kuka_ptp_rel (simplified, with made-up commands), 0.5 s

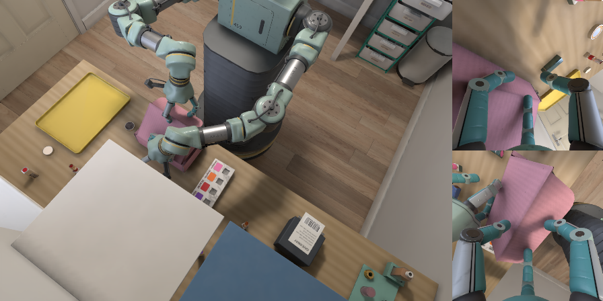R joints 94 16 -76 97 130 -128 -54, 515 -24 166, 20 0 -98, -98 0 -20, 65, tips 0 -41 147, 35 20 147, -35 21 147. L joints 86 9 -84 52 123 -80 -131, 664 -33 75, 12 -48 -87, 96 -16 22, 50, tips 0 33 146, 29 -16 146, -29 -16 147. Torso joints 252. Base. Camera 872 332 1035, -35 -15 -92, -54 84 7

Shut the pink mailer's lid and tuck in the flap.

R: PTP_REL {A1 -4.98, A2 0.41, A3 -0.17, A4 3.24, A5 -9.55, A6 1.10, A7 0.16}
R: GRIP(63.8)
L: PTP_REL {A1 -0.04, A2 -0.09, A3 0.04, A4 -0.24, A5 0.04, A6 -0.06, A7 -0.14}
L: GRIP(50.5)
L: SET_middle({middle_x 0.9, middle_y -0.6, middle_z -1.3})
